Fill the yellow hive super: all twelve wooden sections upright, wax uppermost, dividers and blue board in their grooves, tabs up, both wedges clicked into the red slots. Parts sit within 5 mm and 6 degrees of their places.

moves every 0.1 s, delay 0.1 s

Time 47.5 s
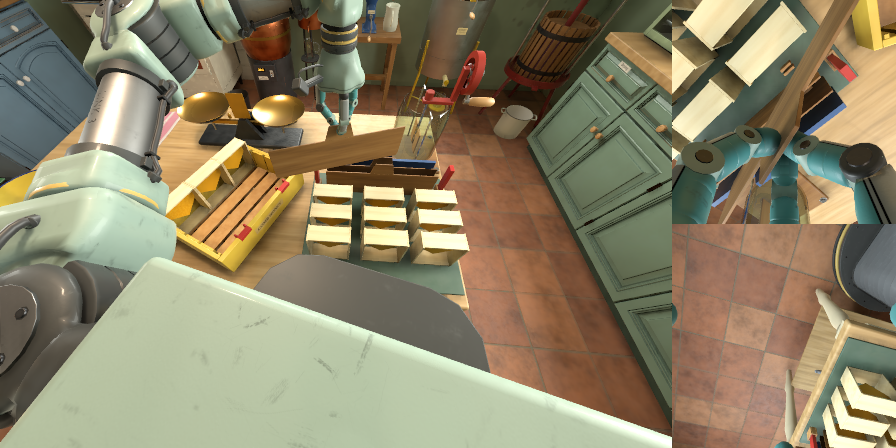C560 R630566260500600500405500532142t500418647i571541647m429541647e641542200 L496580362501600500403501525000t500506646i509494647m494497646e426535342 E518559

L420499498499479500500
L421499499499480500500
L421499499499480500500
L421499499499480500500
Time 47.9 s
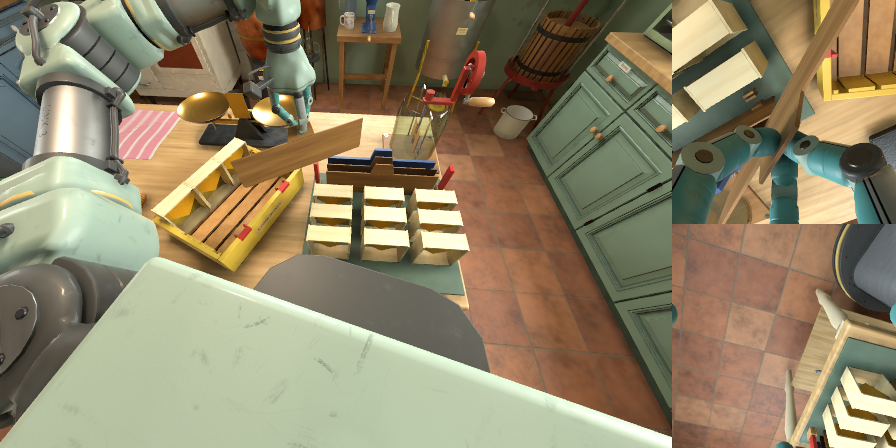C560 R630566260500600500405500532142t500418647i571541647m429541647e641542200 L473580362502600499400502504000t500506646i509494647m494497646e407537334 E518559

L420499498499479500500
L420500498499479500500
L421500498499479500500
L421500498499479500500
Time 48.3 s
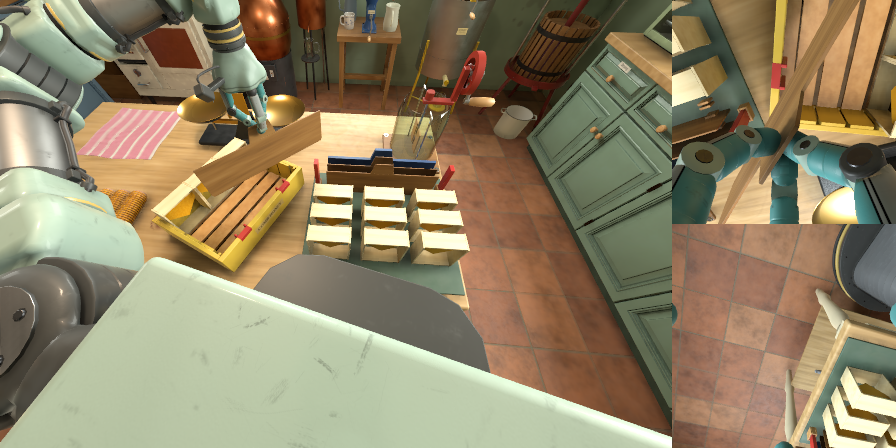C560 R630566260500600500405500532142t500418647i571541647m429541647e641542200 L450580362503600499401502483000t500506646i509494647m494497646e390539323 E518559

L421499498499479500500
L421501498499479500500
L424504498499480500500
L435511498499483500500
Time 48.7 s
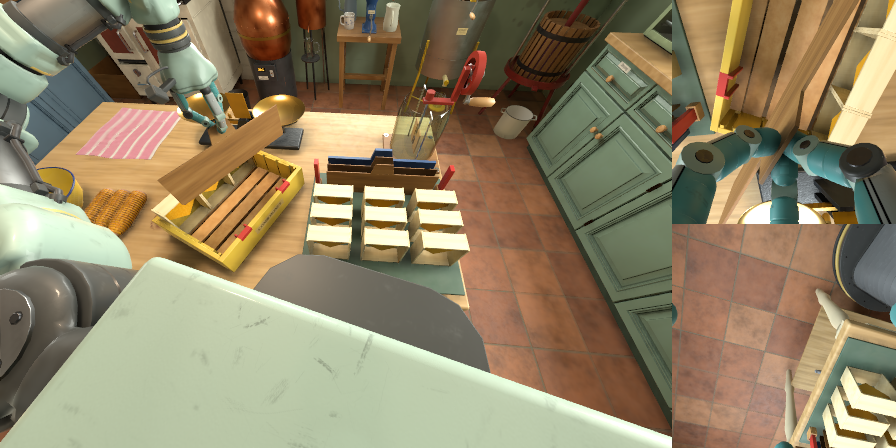C560 R630566260500600500405500532142t500418647i571541647m429541647e642542200 L428580362503600498407502463000t500506646i509494647m494497646e379541312 E518559

L450517498500487500500
L469519498
L484518498
L494512499
